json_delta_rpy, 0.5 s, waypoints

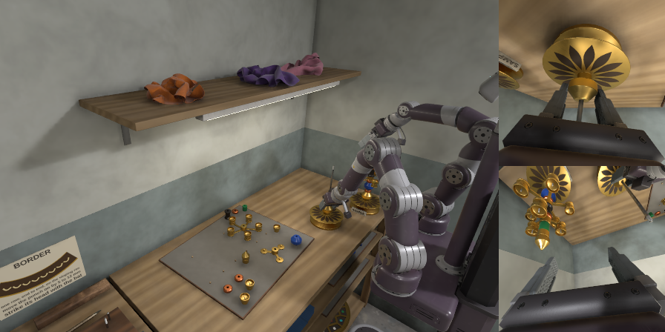R 372 -272 378, 59 -15 -79, 25 97 0, 94. L 448 -110 85, 49 -37 -79, 61 79 0, 51. Base. Camera -61 1011 843, 60 -67 -43, -74 -67 2

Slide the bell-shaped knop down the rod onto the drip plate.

{"right": {"position": {"x": -0.1, "y": 0.1, "z": 0.1}}, "left": {"position": {"x": -3.9, "y": 3.4, "z": 0.3}, "rotation": {"roll": 0.1, "pitch": 0.0, "yaw": 0.0}, "grip": 0.66}}
